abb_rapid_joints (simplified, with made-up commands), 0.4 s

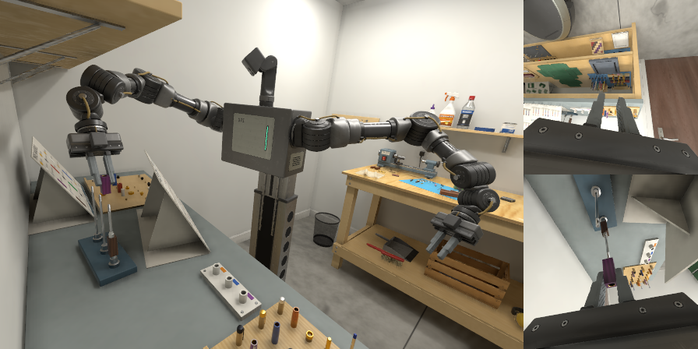R joints 110 9 -115 59 -47 42 74, 682 -31 1124, 6 52 -85, -99 11 0, 19. L joints 72 131 -110 88 -35 51 27, 94 702 975, 59 -32 -74, 54 84 7, 22. Torso joints 772. Base. Camera 917 616 1341, -79 -55 -28, -59 80 9
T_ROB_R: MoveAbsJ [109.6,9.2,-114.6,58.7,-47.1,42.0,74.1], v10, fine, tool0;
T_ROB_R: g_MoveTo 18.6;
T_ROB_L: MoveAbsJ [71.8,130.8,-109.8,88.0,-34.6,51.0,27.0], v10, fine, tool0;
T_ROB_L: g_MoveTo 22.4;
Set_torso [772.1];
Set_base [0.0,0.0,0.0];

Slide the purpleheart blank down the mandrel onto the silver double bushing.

T_ROB_R: MoveAbsJ [108.6,7.7,-114.7,57.2,-46.8,41.7,74.3], v30, fine, tool0;
T_ROB_R: g_MoveTo 12.7;
T_ROB_L: MoveAbsJ [71.8,130.6,-109.9,87.8,-34.6,51.1,27.0], v10, fine, tool0;
